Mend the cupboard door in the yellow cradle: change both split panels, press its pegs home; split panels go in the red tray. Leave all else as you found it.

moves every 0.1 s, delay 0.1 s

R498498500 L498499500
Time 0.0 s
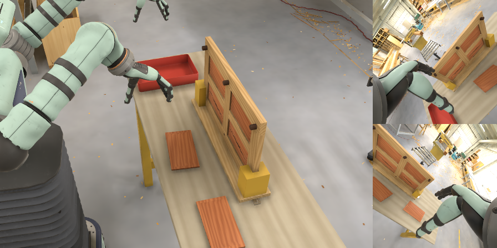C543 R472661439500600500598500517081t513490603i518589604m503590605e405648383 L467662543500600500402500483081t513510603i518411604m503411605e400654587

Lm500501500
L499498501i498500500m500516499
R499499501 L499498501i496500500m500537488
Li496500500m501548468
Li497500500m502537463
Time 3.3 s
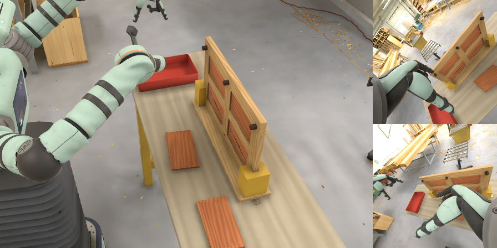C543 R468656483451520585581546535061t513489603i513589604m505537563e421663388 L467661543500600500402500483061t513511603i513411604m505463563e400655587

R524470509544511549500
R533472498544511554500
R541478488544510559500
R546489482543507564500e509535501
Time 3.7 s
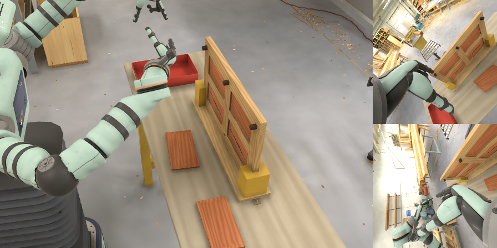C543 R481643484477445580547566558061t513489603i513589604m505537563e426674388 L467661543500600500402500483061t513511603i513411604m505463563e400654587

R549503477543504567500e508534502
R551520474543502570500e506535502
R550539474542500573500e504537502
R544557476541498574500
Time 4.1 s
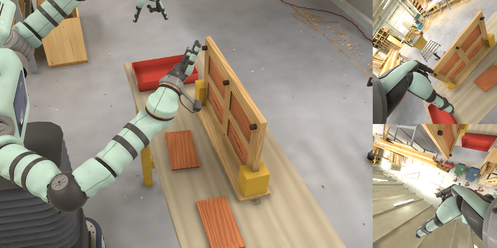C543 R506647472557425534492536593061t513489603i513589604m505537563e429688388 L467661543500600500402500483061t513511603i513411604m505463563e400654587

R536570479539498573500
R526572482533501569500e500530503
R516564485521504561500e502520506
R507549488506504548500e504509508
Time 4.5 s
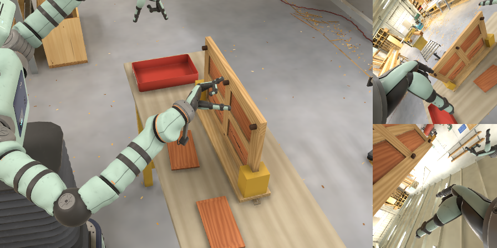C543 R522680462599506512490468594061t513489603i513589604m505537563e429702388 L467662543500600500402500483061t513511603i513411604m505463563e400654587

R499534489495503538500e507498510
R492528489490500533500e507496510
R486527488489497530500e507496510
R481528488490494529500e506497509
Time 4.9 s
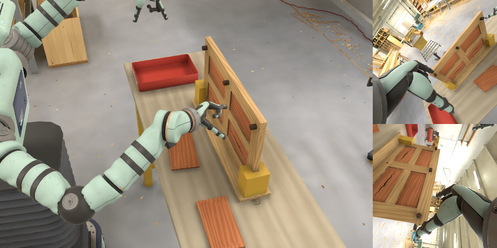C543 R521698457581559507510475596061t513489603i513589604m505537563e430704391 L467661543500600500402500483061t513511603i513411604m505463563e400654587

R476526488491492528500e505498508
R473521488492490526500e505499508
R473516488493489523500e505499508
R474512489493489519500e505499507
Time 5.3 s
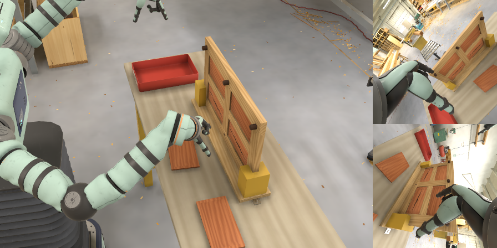C543 R508710451547588507502491600061t513489603i513589604m505537563e432704394 L467661543500600500402500483061t513511603i513411604m505463563e400654587

R476508489494488516500e504499507
R478505489495488513500e504499507
R481504490496489511500e504498507
R485503491496490508500e503499506
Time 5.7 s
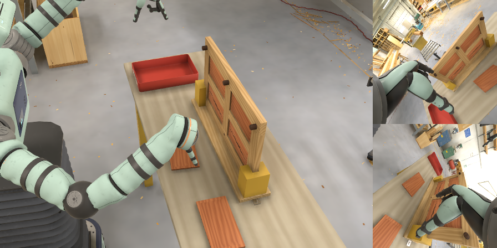C543 R499714446530595507487497599061t513489603i513589604m505537563e433704395 L467661543500600500402500483061t513511603i513411604m505463563e400654587

R488501492497491506500e503499506
R490500494498493504500e504499505
R493500496498495503500e502499504
R495500497499497502500e502499503
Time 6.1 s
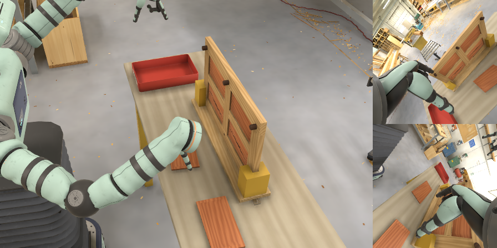C543 R495715443521598507475499597061t513489603i513589604m505537563e433704396 L467661543500600500402500483061t513511603i513411604m505463563e400654587

Re502499503
R498498500
hold
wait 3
R497497501
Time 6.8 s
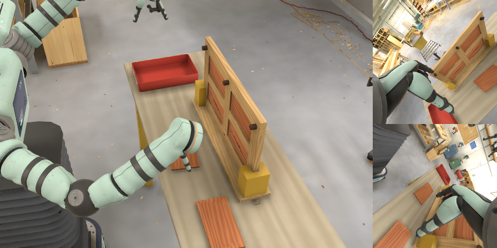C543 R494715443520598506473499596061t513489603i513589604m505537563e433704396 L467661543500600500402500483061t513511603i513411604m505463563e400654587

hold
hold
hold
R498496500 L498497501
R498489500e499485500 L497490500e494486499
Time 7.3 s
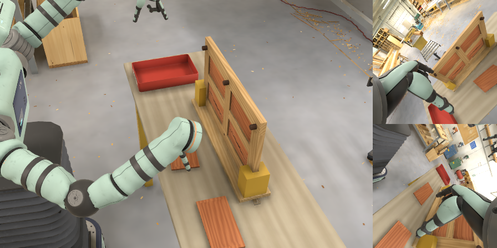C543 R494715443520598506473499596061t513489603i513589604m505537563e433704396 L467661543500600500402500483061t513511603i513411604m505463563e400654587

R498480500e497473500 L496481500500500499500e488472498
R496473500e497468503 L495473500e488468496
R496474501e498470505 L496474501e493472494
R499477501e499472506 L499477501e495475494
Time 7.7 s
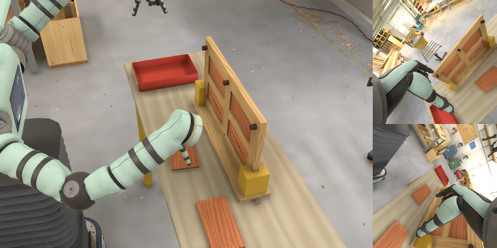C543 R493708442520598506473499596061t513489603i513589604m505537563e432694395 L466654543501600500402501482061t513511603i513411604m505463563e395644586

R501484501e499478507 L502484501e497480496
R501492501e499486506 L503492501e499486498
R500498501 L501499501
hold
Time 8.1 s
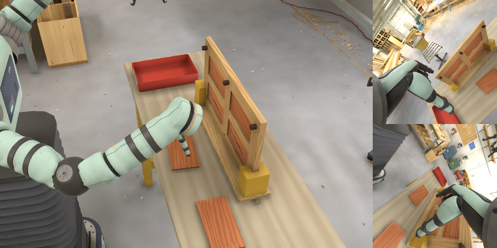C543 R494700443520598507473499596061t513489603i513589604m505537563e430684397 L467647543500600500402500483061t513511603i513411604m505463563e393634585

L498499501500500500500
hold
L498497500
R498498500 B504498499
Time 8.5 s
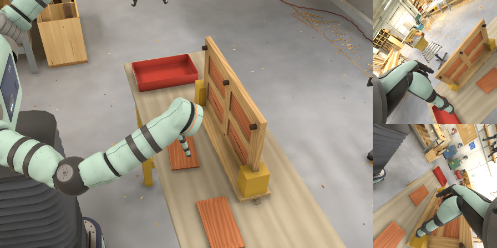C543 R494701443520598506473499596061t513489603i513589604m505537563e430684397 L467648544500600500402500483061t513511603i513411604m505463563e393635585

B514493498
B527487497
L507501498500500501500 B539482495
B546478494
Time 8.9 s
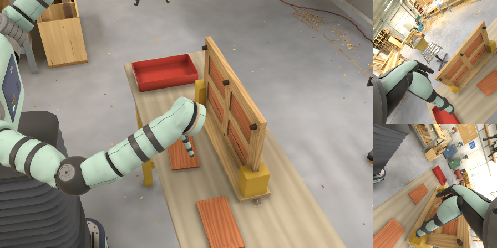C543 R498700441521598506474499597061t513489603i513589604m505537563e437684395 L471647542501600500401501483061t513511603i513411604m505463563e401635583

B549477493
L500499498 B548478493
B542480494
B532485496
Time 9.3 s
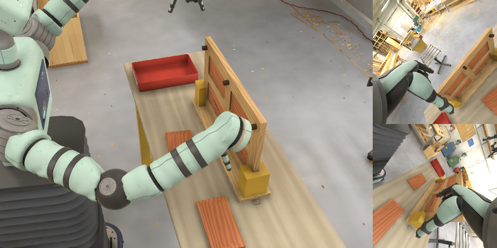C543 R523702430519598506476499597061t513489603i513589604m505537563e457685387 L499648532499600500401499485061t513511603i513411604m505463563e424635576

B520491498
hold
hold
hold
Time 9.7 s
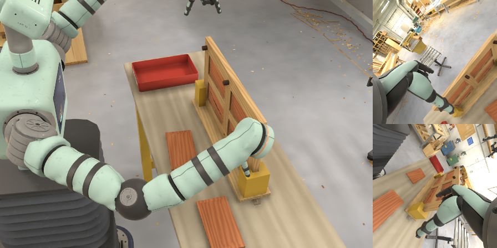C543 R531701426520598506477499597061t513489603i513589604m505537563e465685382 L508648528500600500401500486061t513511603i513411604m505463563e434634573

hold
hold
R504513500501500498500t500501500i500499500 L504513497501505500500t500498500i500501500
R502524500501500496500t500507501i500493501 L500525495501510499500t500493501i500507501
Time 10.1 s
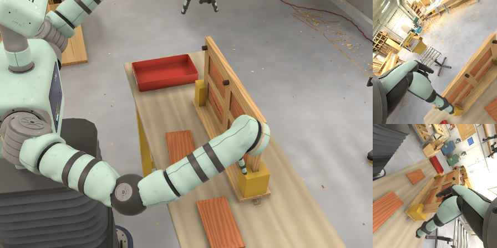C543 R530701427520598506477499597061t513489603i513589604m505537563e466684383 L506647529500600500401500486061t513511603i513411604m505463563e435635572

R500533502501500493500t500512501i500488501 L497535494502514498500t500488501i500512501
R499540503501500492500t500515501i500485501 L495541494503517498500t500485501i500515501
R500545502502500491500t500513500i500487500 L496545494502518498500t500487500i500513500
R502546502502500491500t500504500i500495500 L498546493502518498500t500495500i500505500
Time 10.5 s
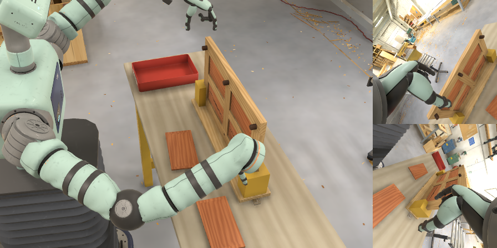C543 R532716427528596507477499597044t513500605i513577605m505537563e462696380 L507662526503600504400502506044t513500605i513423605m505463563e436644579

R503546502502500492500t501518499i501482499m500500498 L499546492502518498500t501482499i501518499m501500498
R503547501502500492500t500504500i500497500m500500499 L499547492502518498500t500498500i500502500m501500500
R502546501502500491500t501516498i501486498m500500498 L499546492502518498500t500486499i500513499m500500498
R502545502501500491500t499496500i499506500m500500501 L498546492503518499500t499504500i499494500m500500501
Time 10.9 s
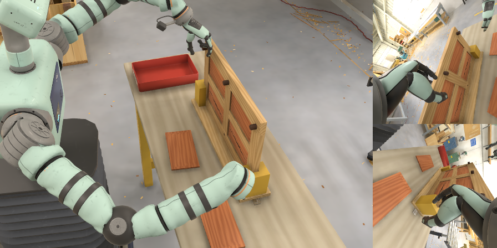C543 R534739428541590511476499597023t513514604i514563605m505537562e455714381 L507686522508600506407505536024t513486604i514436605m506463562e438661586

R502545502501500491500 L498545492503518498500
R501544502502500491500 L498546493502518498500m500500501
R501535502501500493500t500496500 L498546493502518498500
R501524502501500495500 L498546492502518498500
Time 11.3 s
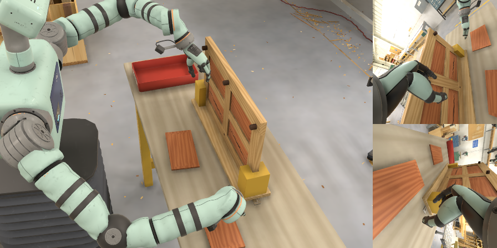C543 R536757429551585513476499597028t513512604i513567605m505537562e451723384 L507704519512599508419505558028t512488604i513433605m505463562e439672587

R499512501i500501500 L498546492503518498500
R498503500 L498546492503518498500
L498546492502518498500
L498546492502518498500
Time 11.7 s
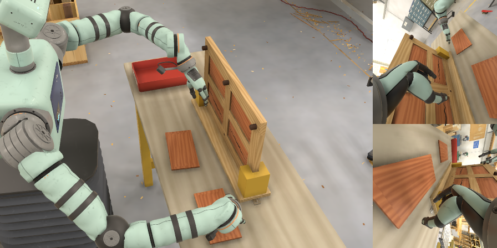C543 R536764429555582514476500597030t513510604i513568605m505537563e449727386 L507725515517598508438504578029t512489604i513432605m505463562e439686587

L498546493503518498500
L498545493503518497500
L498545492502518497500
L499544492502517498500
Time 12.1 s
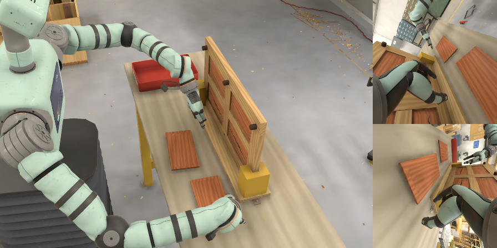C543 R536764429555582514476500597030t513510604i513569605m505537563e449727386 L507746512522597507462502592029t512489604i513432605m505463562e439700583

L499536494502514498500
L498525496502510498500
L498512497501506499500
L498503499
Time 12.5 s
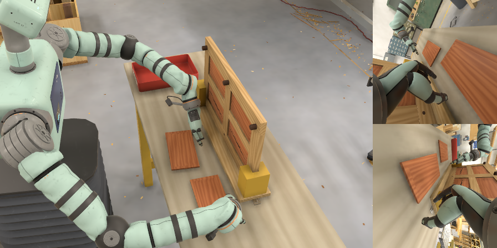C543 R536764429555582514476500597030t513510604i513569605m505537563e449727386 L507763509525597504482500598029t512489604i513432605m505463562e439709577

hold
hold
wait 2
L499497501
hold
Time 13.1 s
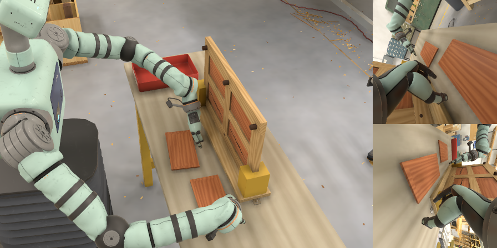C543 R536764429555582514476500597030t513510604i513569605m505537563e449727386 L507764508525597504484500599029t512489604i513432605m505463562e439710576

hold
hold
R497491511499500502500 L497509502
R494485524498500504500 L495520503500500499500
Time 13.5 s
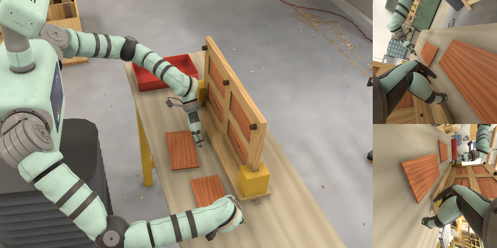C543 R536764429555583514476500597030t513510604i513569605m505537563e449727386 L507764509525597504484500599029t512489604i513432605m505463562e439710577

R491492536498500507500 L493520503
R490501543498500509500 L490514501
R491504539498500508500 L482507497500498500500
R493504529498500506500 L474501495500495500500
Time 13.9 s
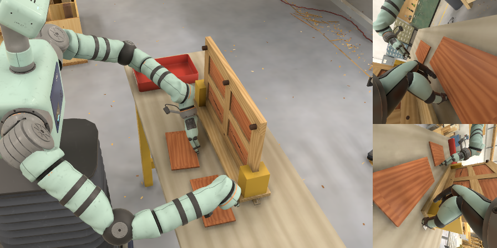C543 R532763447544589510476501597030t513510604i513569605m505537563e454726393 L502773509526597505483500599029t512489604i513432605m505463562e436715578

R495501515 L471498494500494500500t501501500
R497499505500500501500 L470499494500494500500
L470499493500495500500
L472499494500496500500
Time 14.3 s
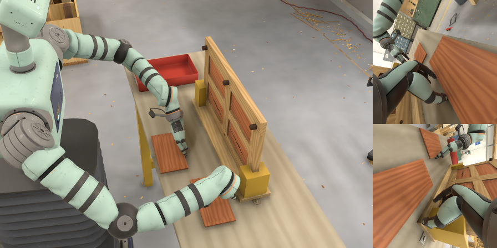C543 R531764451542590510476501597030t513510604i513569605m505537563e455725395 L491772507526596507475500597030t512490604i513432605m505463562e432716582

L477499495
L483499497500499501500
L490499498
hold
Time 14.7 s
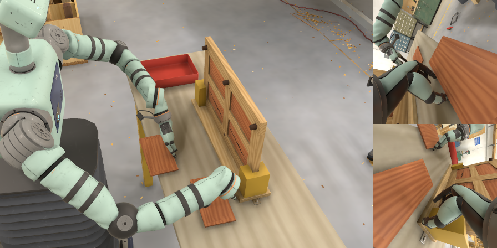C543 R531764451542590510476501597030t513510604i513569605m505537563e455725395 L482772505525597507472500596030t513490604i513432605m505463562e427719584

hold
L499498500
R499500500
R498509501
R497518503
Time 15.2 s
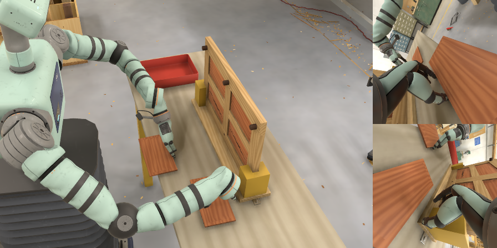C543 R531765451542590510476501597030t513510604i513569605m505537563e455725395 L482772504525597507472500596030t513490604i513432605m505463562e427719584

R496519502
R493514500500500501500
R485507497500499502500
R478501494499499503500
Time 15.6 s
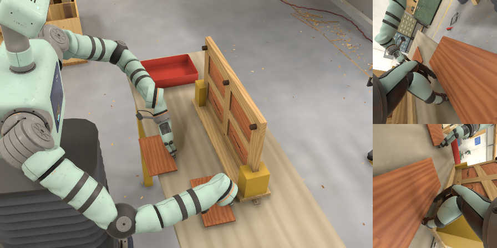C543 R528773451540591510475500597030t512510604i513569605m505537563e452729396 L482772505525597507472500596030t513490604i513432605m505463562e427719584

R474499493499499505500
R473498493499499506500
R474498493499499506500
R474498493499498506500
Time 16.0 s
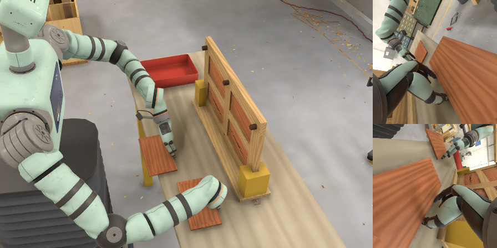C543 R518773448534594509475500597030t513510604i513569605m505537563e448731390 L482772504525597507472500596030t513490604i513432605m505463562e427719584

R473499493498498506500
R474499493498499506500
R476498494499499504500
R479498495500499502500
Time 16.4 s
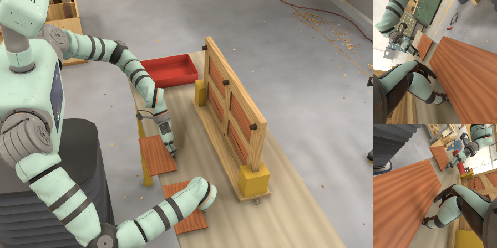C543 R505773445526596507473501596030t513510604i513569605m505537563e442731382 L482772504525597507472500596030t513490604i513432605m505463562e427719584

R482499495
R485499496
R490499498
hold
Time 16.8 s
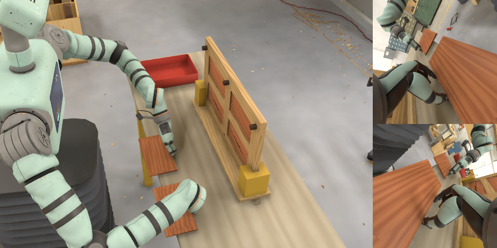C543 R499773443526596507472500596030t513510604i513569605m505537563e437731378 L482772504525597507472500596030t513490604i513432605m505463562e427719584

R499498500500500501500
hold
hold
R502486501 L501488501
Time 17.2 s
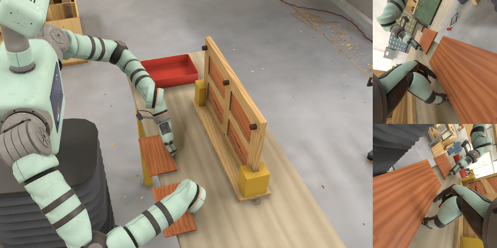C543 R499773443525597507472500596030t513510604i513569605m505537563e438731378 L482772504525597507472500596030t513490604i513432605m505463562e427719584

R506473503501500498500t500503500i500497500 L504476504501500498500t500497500i500503500
R511464505502500493500t500506500i500495500e507493500 L506468513502500494500t500495500i500505500
R515461507504500487500i500495500 L508465523503500490500t500495500i500505500
R517460508505500483500i500495500 L509464529503500486500t500495500i500505500
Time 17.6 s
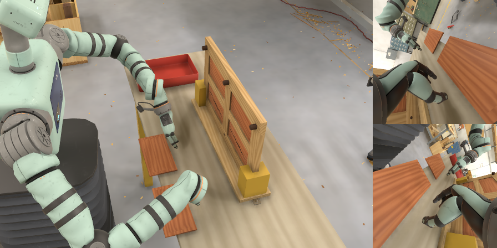C543 R504759445534593510472500596024t513514604i513565605m505537563e440728377 L485760510533594510472500596025t513487604i513436605m505463562e427711589

R519461508505500482500t500504500i500495500 L509465532504500484500t500496500i500505500
R519462509505500482500 L508466534505500484500t500496500
R519462509505500482500t500501500i500499500 L509466534505500484500t499500500i500501500
R519463508505500482500t501508499i501492499m500500499 L510467533505500484500t501486497i502514497m500500499
